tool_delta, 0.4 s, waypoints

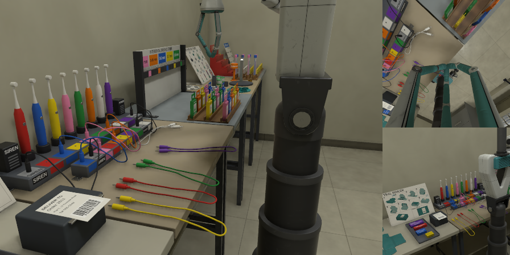R 75 84 1132, 0 100 0, 99 0 -13, 0, tips 0 -5 200, 5 3 201, -5 3 200. Base. Camera 391, 0 31 95, 100 1 0

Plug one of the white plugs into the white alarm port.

R428387570517494496500t500505498i493496497m507496497 B500500500
